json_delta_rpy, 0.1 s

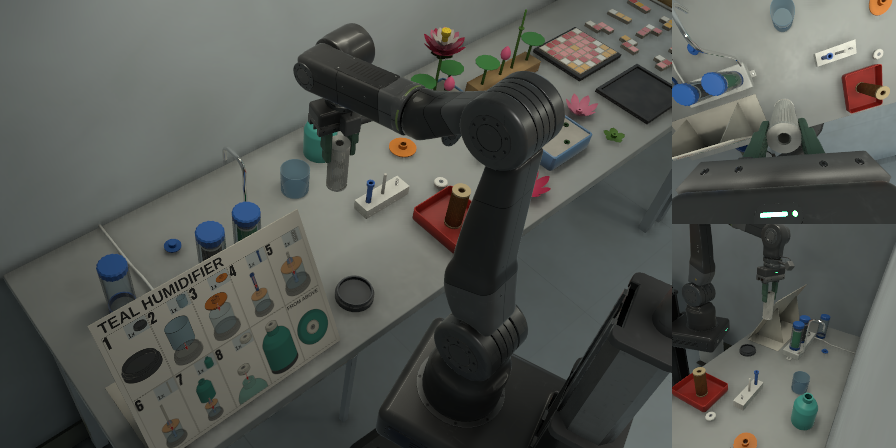R 440 -164 327, -1 -1 -100, -54 -84 1, 40. Base. Camera -10 719 1251, 30 -59 -75, -86 -51 6

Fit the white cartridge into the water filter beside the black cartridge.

{"arm": {"position": {"x": 16.8, "y": 15.4, "z": -0.2}, "rotation": {"roll": 0.3, "pitch": 0.0, "yaw": 2.0}, "grip": 0.27}}
